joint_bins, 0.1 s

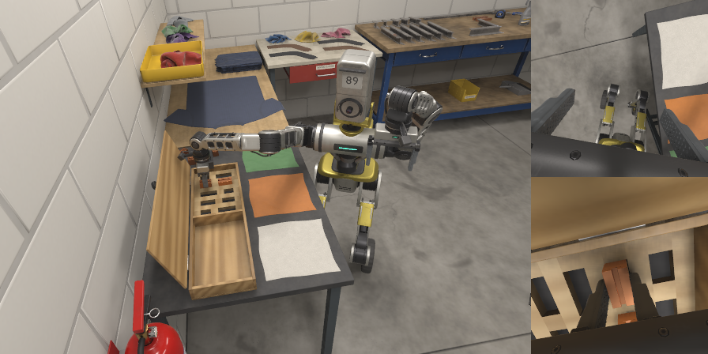R joints 115 7 96 88 -114 -80 -29, 329 -573 871, 2 -4 -100, -89 -45 0, 28. L joints 150 5 -139 42 -25 115 -155, 444 139 1168, 0 0 -100, 0 -100 0, 110. Torso joints 232. Base. Camera 1338 53 1793, -74 -26 -62, -29 96 -5

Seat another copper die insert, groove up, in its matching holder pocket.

127 128 129 129 129 129 127 0 128 128 128 128 128 128 128 255 128 128 128 128
